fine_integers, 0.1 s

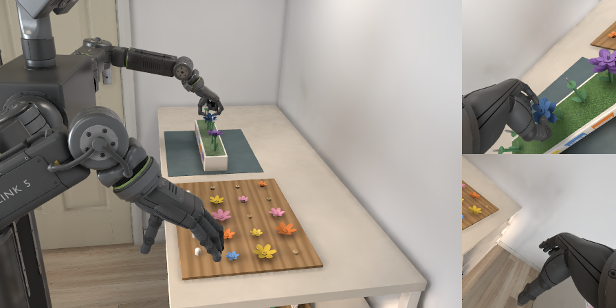R 360 -439 286, 0 0 -100, 100 0 0, 81, tips 13 -10 103, 18 89 104, 3 90 105, -11 90 102, -24 88 86. L 442 524 135, 0 0 -100, -99 -10 0, 16, tips 15 -19 91, 15 -58 92, 5 -37 56, -8 -34 50, -18 -34 45. Base. Camera 376 -924 661, 9 90 -42, 100 -8 4
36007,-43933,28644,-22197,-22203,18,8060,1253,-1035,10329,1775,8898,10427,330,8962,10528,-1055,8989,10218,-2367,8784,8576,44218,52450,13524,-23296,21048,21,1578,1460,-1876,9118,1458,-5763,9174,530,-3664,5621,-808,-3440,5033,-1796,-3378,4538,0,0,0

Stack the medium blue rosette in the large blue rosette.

35999,-43937,28645,-22198,-22208,7,8060,1252,-1034,10329,1776,8898,10428,330,8961,10529,-1056,8989,10218,-2368,8783,8577,44224,52508,12944,-23298,21045,18,107,1448,-2175,8972,1526,-5294,9005,527,-3663,5691,-819,-3363,5090,-1774,-3381,4527,2,-3,-1
